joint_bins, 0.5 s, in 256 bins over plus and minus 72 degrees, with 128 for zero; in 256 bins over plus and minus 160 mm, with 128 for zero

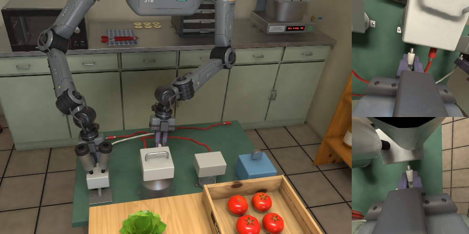R joints 4 42 -32 82 -40 -33 75, 410 -324 95, 26 13 -96, 0 -99 -14, 16. L joints 17 4 -55 81 -25 -70 81, 410 -73 166, 27 -13 -95, 0 -99 14, 16. Torso joints 697. Base. Camera 1336 -236 966, -80 19 -57, 20 98 5

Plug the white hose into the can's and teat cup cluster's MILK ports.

131 126 128 125 127 128 127 0 128 127 131 125 126 129 127 1 128 128 128 128
